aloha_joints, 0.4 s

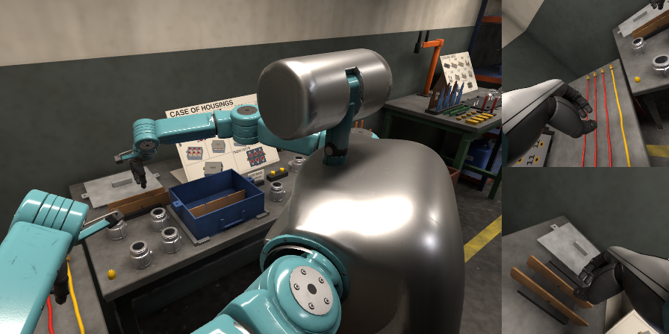R joints 104 10 -98 50 62 -75 76, 713 -145 951, -1 0 -100, 87 -50 -1, 18, tips 15 30 125, 21 63 125, 4 63 125. L joints 130 74 -105 129 74 -74 57, 472 300 1033, 0 0 -100, -100 0 0, 15, tips 15 -31 124, 21 -62 125, 4 -62 125. Torso joints 248. Base. Camera 15 480 1463, 39 -80 -47, -90 -44 0
[2.268, 1.291, -1.836, 2.246, 1.290, -1.292, 0.995, 0.16, 0.015, -0.031, 0.124, 0.021, -0.062, 0.125, 0.004, -0.062, 0.125, 1.811, 0.169, -1.716, 0.878, 1.084, -1.318, 1.323, 0.19, 0.015, 0.030, 0.125, 0.021, 0.063, 0.125, 0.004, 0.063, 0.125, 0.248, 0.000, 0.000, 0.000]

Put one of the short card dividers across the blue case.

[2.267, 1.292, -1.836, 2.246, 1.290, -1.291, 0.994, 0.16, 0.015, -0.031, 0.124, 0.021, -0.061, 0.125, 0.004, -0.061, 0.125, 1.800, 0.171, -1.721, 0.886, 1.070, -1.306, 1.339, 0.19, 0.015, 0.031, 0.125, 0.021, 0.063, 0.126, 0.004, 0.063, 0.125, 0.248, 0.000, 0.000, 0.000]
